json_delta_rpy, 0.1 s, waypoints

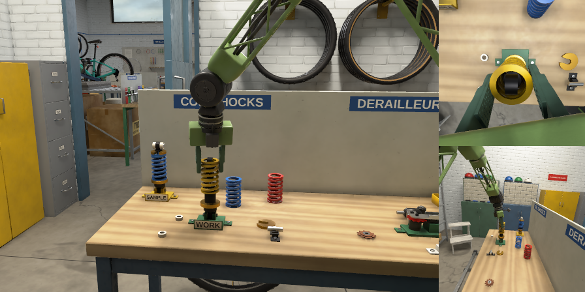R 805 167 156, 20 -14 -97, -56 -83 1, 50. Base. Camera 86 773 429, 73 -65 -21, -67 -75 0

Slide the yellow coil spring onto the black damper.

{"arm": {"position": {"x": -0.6, "y": -0.6, "z": -29.8}, "rotation": {"roll": 0.1, "pitch": -0.1, "yaw": 0.8}, "grip": 0.39}, "base": {"forward": -0.1, "left": 0.0, "turn_left": 0.0}}
